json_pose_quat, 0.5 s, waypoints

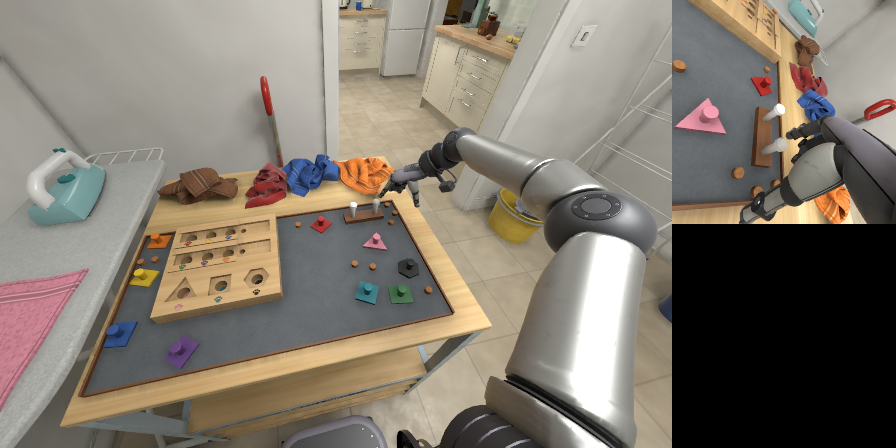R 586 -293 960, 0 0 -100, 57 82 0, 61, tips 13 -11 103, 13 89 104, 5 36 62, -8 33 56. Base. Head -12 47. Camera 129 -19 1401, 67 -15 -73, -21 -98 0
{"arm": {"position": [0.586, -0.293, 0.960], "rotation": [0.000, 0.301, 0.954, 0.001], "gripper": 0.061, "thumb": [0.013, -0.011, 0.103], "index": [0.013, 0.089, 0.104], "middle": [0.005, 0.036, 0.062], "ring": [-0.008, 0.033, 0.056]}, "base": [0.000, 0.000, 0.000], "head": [-0.216, 0.816]}

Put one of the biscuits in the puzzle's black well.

{"arm": {"position": [0.590, -0.290, 0.939], "rotation": [-0.001, 0.473, 0.881, 0.001], "gripper": 0.039, "thumb": [0.013, 0.006, 0.105], "index": [0.013, 0.074, 0.105], "middle": [0.005, 0.036, 0.063], "ring": [-0.008, 0.034, 0.056]}, "base": [0.001, -0.001, 0.000], "head": [-0.225, 0.812]}
